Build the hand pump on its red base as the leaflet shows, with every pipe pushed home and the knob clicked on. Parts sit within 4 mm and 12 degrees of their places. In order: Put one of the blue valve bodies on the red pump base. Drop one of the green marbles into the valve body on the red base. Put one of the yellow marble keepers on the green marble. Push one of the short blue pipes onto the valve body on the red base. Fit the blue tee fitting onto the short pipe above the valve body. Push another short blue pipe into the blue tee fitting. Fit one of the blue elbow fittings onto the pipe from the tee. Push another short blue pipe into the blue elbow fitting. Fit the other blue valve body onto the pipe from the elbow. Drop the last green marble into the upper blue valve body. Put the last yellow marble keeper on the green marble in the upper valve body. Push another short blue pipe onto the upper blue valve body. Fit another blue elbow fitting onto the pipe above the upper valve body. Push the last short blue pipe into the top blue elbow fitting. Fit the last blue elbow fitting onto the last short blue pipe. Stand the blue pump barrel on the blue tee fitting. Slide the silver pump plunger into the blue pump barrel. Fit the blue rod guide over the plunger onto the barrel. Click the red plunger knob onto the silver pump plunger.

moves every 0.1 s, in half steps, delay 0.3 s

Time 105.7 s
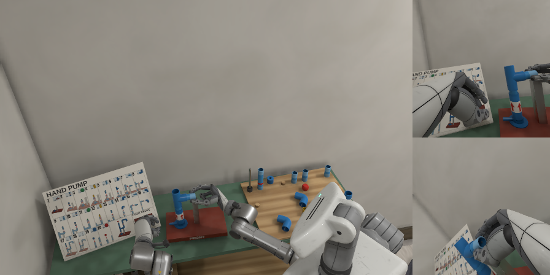C536 R469783533401501489489474596018t516532634i526568635m508567634r489546560e586802457 L432793504524573565545551426012t516463634i526436635m506435635r489456571e446785368

R500498498t500499500i500501500m500501500
hold
Rt500500499i500501500
Rt500499500i500501500m500501500
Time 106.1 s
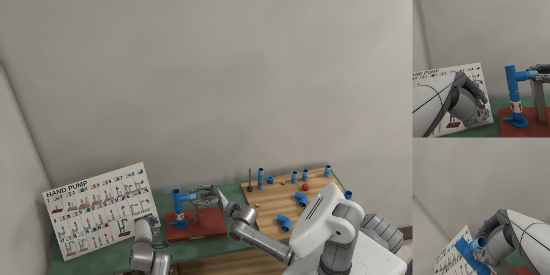C536 R470783533400500491491473596020t515531634i526568635m508567635r489546560e585803455 L432793504524572565545551426012t516463634i526436635m506435635r489456571e445785368

Rt499496500i500505500m500504500
Rt499495500m500507500r500498505
Rt499497500m499506500r500497507
Rm499503500r500498509
R510498498t500499500i499503500m499502500r500499506
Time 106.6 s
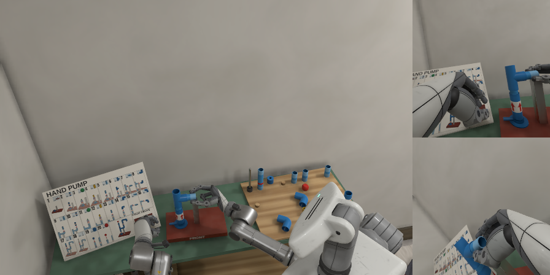C536 R469783533400500491491473596027t515528634i526572635m508571635r489546560e585803454 L432793504524572565545551426012t516463634i526436635m506435635r489456571e446785368

R528498501t499495500i499506500m500505500r500500504
R546498503500500496500t499493500i500508500m500508500r500500502
R556496504504502486500
R564494506509504474500r500500501
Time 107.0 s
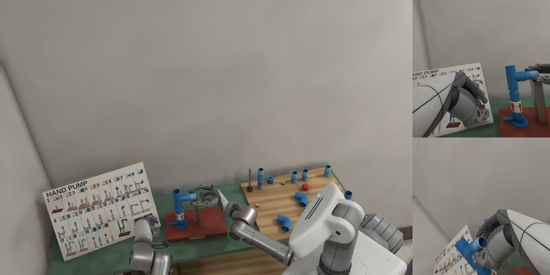C536 R470783533400500491491473596034t514526634i526576635m507576635r489543569e587803454 L432793504524572565545551426012t516463634i526436635m506435635r489456571e446785368

R570494510513504464500e589484542
R572492512517502456500t500499500
R570494514517500452500
R564494514517498452500
